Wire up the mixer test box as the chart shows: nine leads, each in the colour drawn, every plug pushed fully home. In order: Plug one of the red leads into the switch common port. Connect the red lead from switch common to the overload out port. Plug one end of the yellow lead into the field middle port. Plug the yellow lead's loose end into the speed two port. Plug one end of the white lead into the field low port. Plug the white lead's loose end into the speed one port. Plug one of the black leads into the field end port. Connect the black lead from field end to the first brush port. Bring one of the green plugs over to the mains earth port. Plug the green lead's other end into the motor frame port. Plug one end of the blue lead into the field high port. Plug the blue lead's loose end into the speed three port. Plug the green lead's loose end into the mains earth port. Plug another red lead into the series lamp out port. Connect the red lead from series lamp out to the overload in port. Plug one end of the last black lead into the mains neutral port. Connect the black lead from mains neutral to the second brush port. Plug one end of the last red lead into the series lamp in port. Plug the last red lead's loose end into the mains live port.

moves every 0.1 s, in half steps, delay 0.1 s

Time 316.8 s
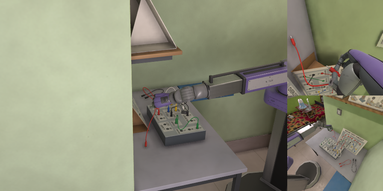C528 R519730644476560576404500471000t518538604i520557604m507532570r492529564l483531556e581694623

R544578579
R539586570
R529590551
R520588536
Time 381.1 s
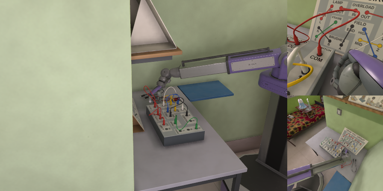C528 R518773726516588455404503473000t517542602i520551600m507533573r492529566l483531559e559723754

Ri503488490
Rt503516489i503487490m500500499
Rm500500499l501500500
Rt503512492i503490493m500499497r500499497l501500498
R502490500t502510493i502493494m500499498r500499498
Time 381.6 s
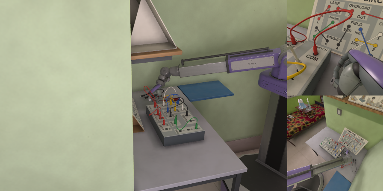C528 R518773727516588455404503473000t517542602i520551601m507532569r492529563l483531556e559723754

R502472502502502500500t502502497i501500498m500500503r499500503l501500503
R499450508504508500500t500492501i499511502m500502512r499501511l500501512
R498430520508520503500t500487502i498516504m500502514r499501509l499501513
R496422538512532503500t499488503m499502511l500501507
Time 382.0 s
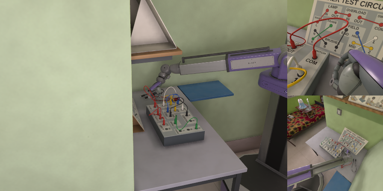C528 R517762730511590458402503482001t517533604i519563603m507534582r492529573l482531566e561715754

R491424561516542502500t500493501m499503507r500501503
R485436583520550500500r500501503l500501502
R480456596522552498500r500501503
R479476602523554496500t500501500i499500501r500501502l500501502
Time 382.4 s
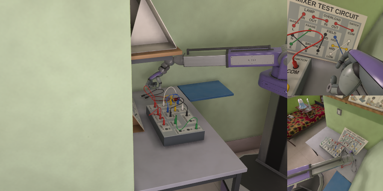C528 R513751748498595469402504517008t517529604i518567604m506536586r492531577l482532568e566701756

R477498604523554494500r500501502l501500503
R477518602523554494500
R478544592521552492500
R484566575519546490500
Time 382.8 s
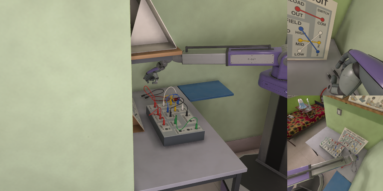C528 R509755767494598481413504549007t517530604i518567605m506536586r492531579l482532570e562702759

R489580549515536492500
R495580528511522495500
R499572512506510497500
R500550504t500501500
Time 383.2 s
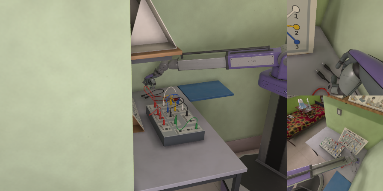C528 R507771774496599489423504564007t517530604i518567605m506536586r492531579l482532571e557715758

R502526500
R502506498
hold
hold
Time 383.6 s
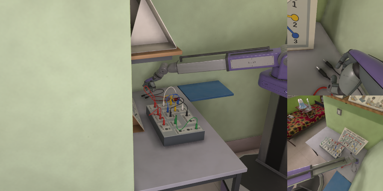C528 R507774774496599490423504564006t517530604i518567605m506536586r492531579l482532571e556718758

R497510494500502500500
R491522487500504500500
R486534482500506500500
R486538480500506502500
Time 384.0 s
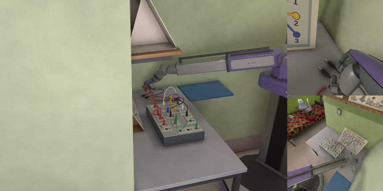C528 R505778772496599490425504566006t517530604i518567605m506536586r492531579l482532571e554722756

R489536487500506502500
R497532494
R500524498
R502514498
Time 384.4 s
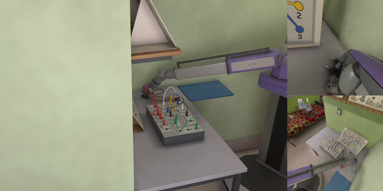C528 R503785770495599490426503568006t517530604i518567605m506536586r492531579l482532571e553728754

hold
Ri500499500
Ri500501501
Rt500504500i500498500
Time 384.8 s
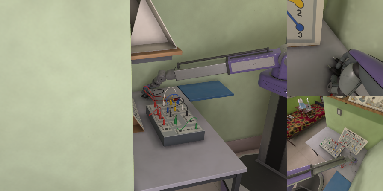C528 R504786771495599490426503568006t517531604i518567604m506536586r492531579l482532571e553729754

hold
hold
Ri500498501
Rt500501500i500498501
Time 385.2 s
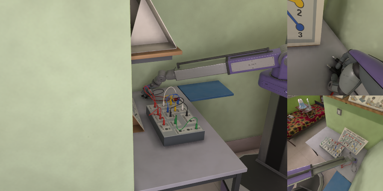C528 R503786770495599490426503568001t517534604i518565604m506536586r492531579l482532571e553729754

Rt500501500i500498500
Rt500502500i500498500
Rt500502500i500498500
Rt500502500i500498500
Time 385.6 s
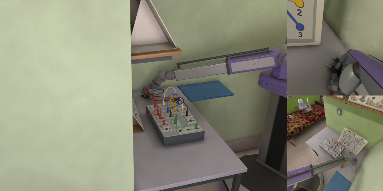C528 R504786770495599490426503568000t517536604i518562604m506536586r492531579l482532571e553729754

Rt500502500i500497500
Rt501498499i500501500
Rt501501498i500499499m500500499r500499498l500500499
Rt501504497i501496498m501498496r500499496l501499497
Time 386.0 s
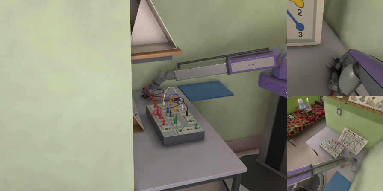C528 R504786770495599490426503568000t518536603i519561603m506536586r492531578l482532570e553729754

Ri501495498l502499496
Rt500505498i501494498m500498496r500499496l502499496
Rm500498496r500499496l502499496
Rm500499496r500499496l501499496
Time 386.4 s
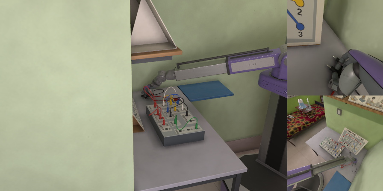C528 R504786770495599490426503568000t518537603i519559603m507533580r492530573l484530564e553729754

Rt501506498m500499496r500499496l501499496
Ri501495498m500499496r500499496
Rm500499496r500499496l500500498
Rm500499496r500499496
